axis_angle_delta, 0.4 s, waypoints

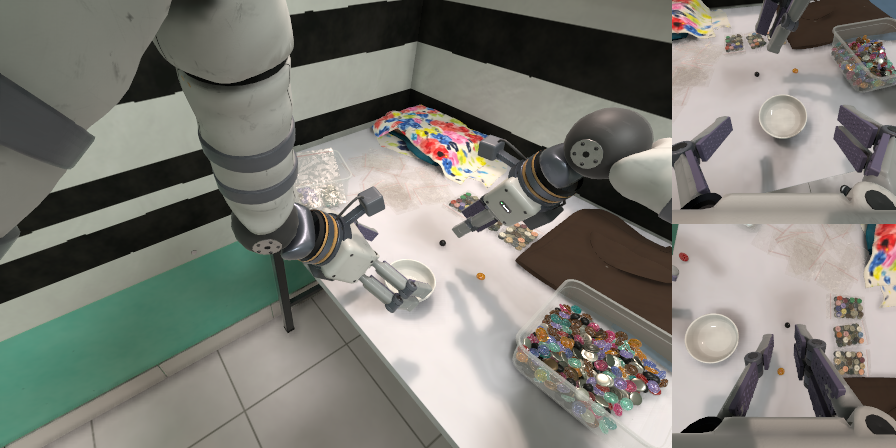R 585 -45 101, 36 35 -86, 84 -53 13, 26. L 473 54 85, 52 -56 -64, -73 -68 0, 120. Camera 131 28 466, 70 24 -67, 33 -94 0

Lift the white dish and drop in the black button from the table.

right position: 3.6 3.1 -4.5; rotation: -0.70 0.16 0.70 13.6
left position: 0.0 0.0 0.1; rotation: -0.51 -0.57 -0.64 0.1
